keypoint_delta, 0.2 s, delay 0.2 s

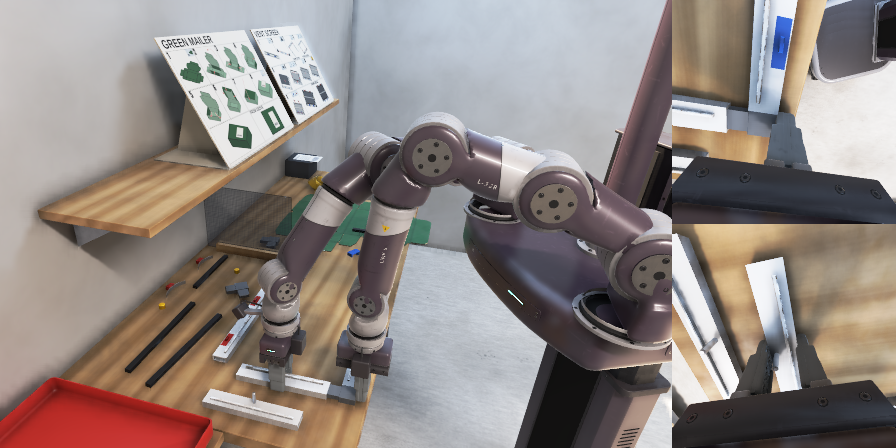R -81 663 663, 0 100 0, 24 0 97, 31. L 77 661 630, 1 100 -1, 97 -1 -24, 0. Base. Camera 681, 2 44 90, 100 -4 0

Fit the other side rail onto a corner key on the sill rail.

R512500497504500510500500490 L499500500498500501498500501 B500500500
